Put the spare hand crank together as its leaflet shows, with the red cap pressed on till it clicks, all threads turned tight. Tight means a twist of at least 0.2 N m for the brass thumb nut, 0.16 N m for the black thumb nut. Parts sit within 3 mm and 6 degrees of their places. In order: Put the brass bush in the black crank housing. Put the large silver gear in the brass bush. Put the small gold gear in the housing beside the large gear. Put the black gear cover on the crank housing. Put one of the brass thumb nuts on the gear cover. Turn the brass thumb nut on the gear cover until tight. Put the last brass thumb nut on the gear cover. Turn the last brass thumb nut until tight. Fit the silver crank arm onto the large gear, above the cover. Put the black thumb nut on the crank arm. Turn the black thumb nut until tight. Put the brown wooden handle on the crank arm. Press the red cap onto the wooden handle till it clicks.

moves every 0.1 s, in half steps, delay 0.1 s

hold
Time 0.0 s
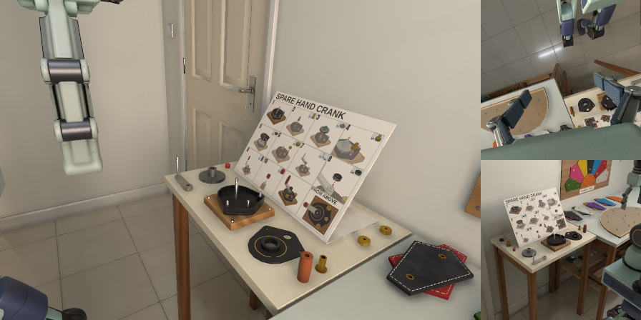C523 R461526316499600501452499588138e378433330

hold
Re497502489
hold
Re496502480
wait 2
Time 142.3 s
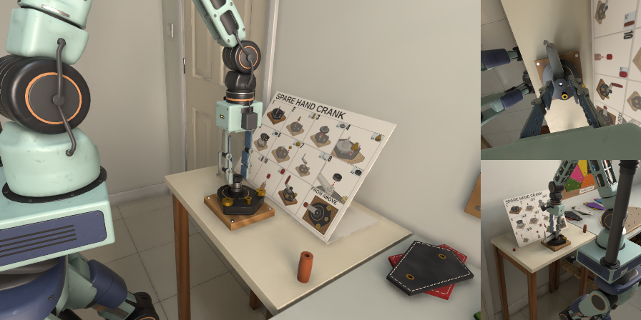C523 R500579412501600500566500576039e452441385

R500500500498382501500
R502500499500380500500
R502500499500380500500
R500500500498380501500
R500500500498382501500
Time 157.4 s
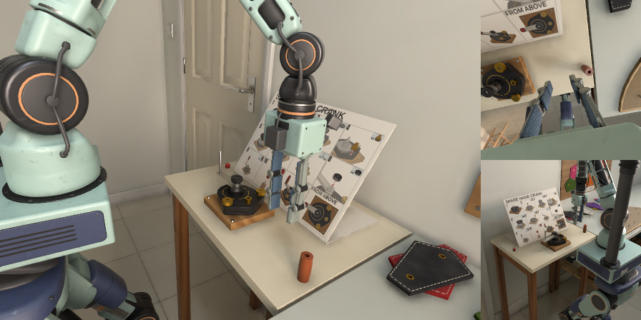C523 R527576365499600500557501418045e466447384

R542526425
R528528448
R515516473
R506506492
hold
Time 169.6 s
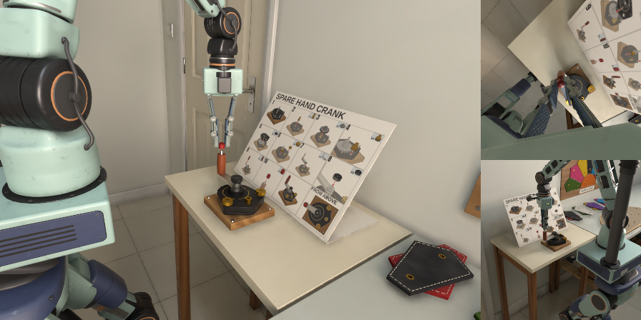C523 R489563430501600498598499518017e436439387

R500512500
R499512498
R500510500
R500504500
hold
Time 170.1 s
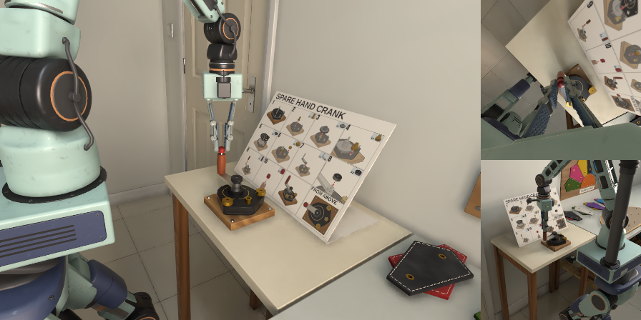C523 R489566430501600498598499519017e436439389

hold
R500506500
R500514500
R500518500
R501518498
R501524498
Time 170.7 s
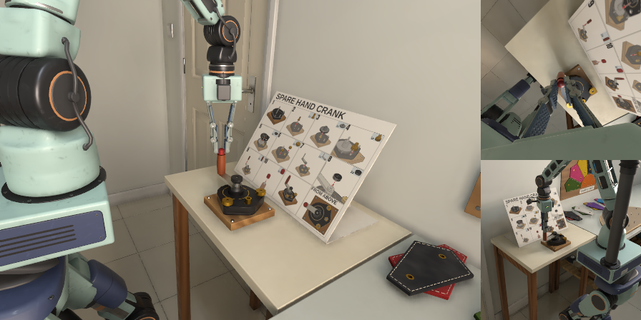C523 R489567430501600498598499519017e437440390

R501526498
R501526498
R501524498
R501514498
R503504497
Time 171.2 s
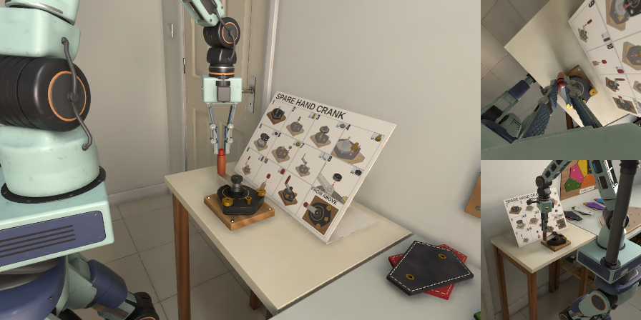C523 R489568430501600498598499519017e437440390

R501498498
R501494498
R501492498
hold
R501496502
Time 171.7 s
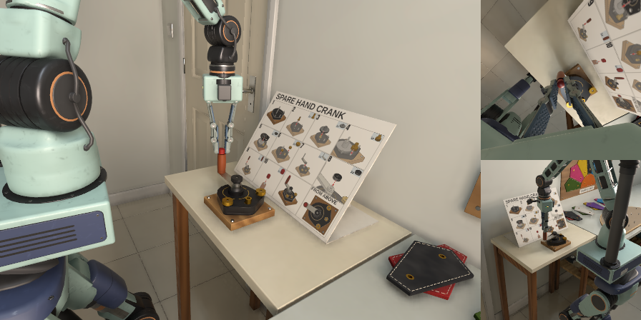C523 R489567429501600498598499518016e437439389

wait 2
R500498500
R502500499
R502502499
R500504500500500500517
hold
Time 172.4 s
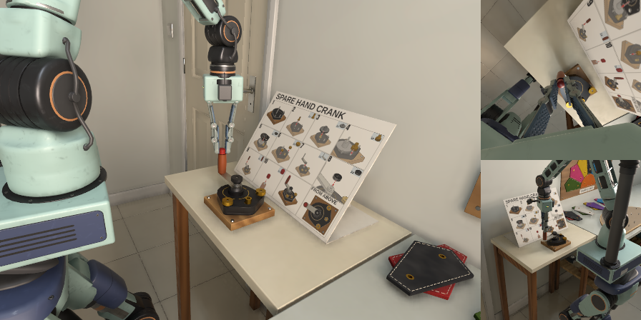C523 R489567429501600498598499518017e437440389

hold
hold
R500498500
R500480500
R498458501
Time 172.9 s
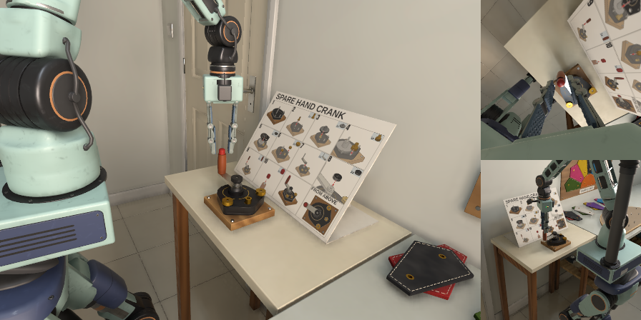C523 R489566430501600498598499518034e437439388

R498436501
R498426501
R499420502
R499420502
R501436502
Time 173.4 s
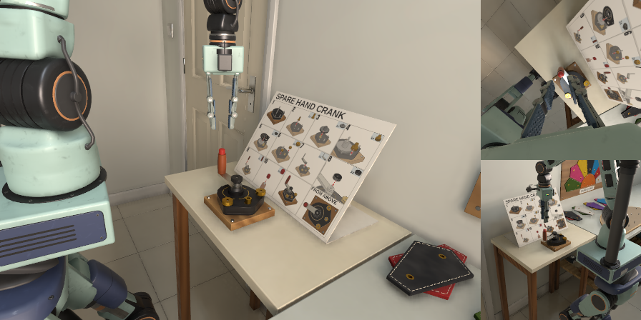C523 R489546430501600498598499518034e433435376

R501456502
R500476500
hold
R500500500
hold
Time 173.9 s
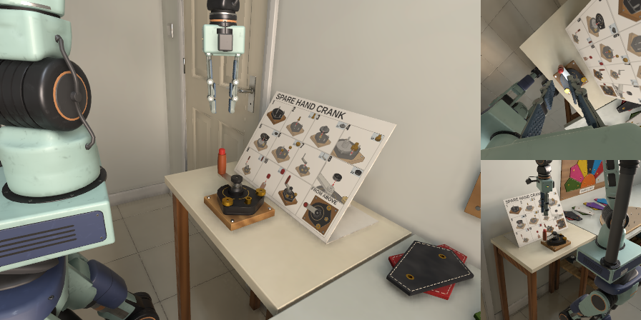C523 R489539430501600498598499519034e433434373

hold
hold
hold
hold
hold
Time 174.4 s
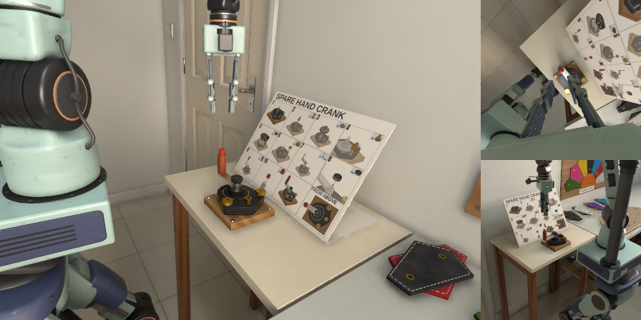C523 R489539430501600498598499519034e433434373

hold
hold
hold
hold
hold
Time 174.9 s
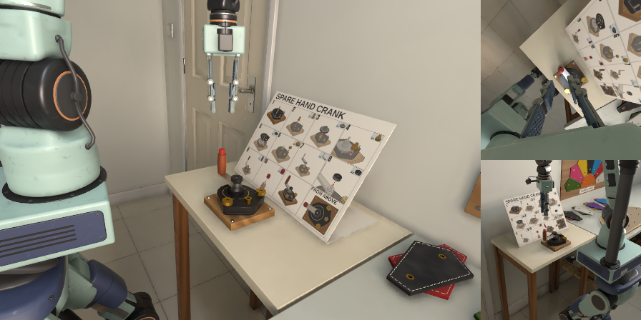C523 R489539430501600498598499519034e433434373

done
